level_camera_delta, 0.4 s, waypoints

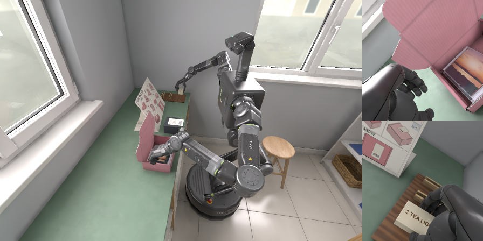R 19 778 1491, -1 98 -19, -100 0 5, 39, tips 16 17 124, 21 72 126, 4 71 125, -12 71 121, -27 69 110. L -82 708 573, 0 100 0, 95 0 -33, 31, tips 15 -24 124, 21 -70 126, 4 -70 125, -12 -70 122, -27 -73 109. Base. Camera 1611, 2 61 79, 100 -3 0

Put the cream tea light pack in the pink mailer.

R487456417499500500485t498518497i500490498m500495499r500499500l500499500 L500500500500500500501t500500500i500500500m500500500r500500500l500500500 B500500500
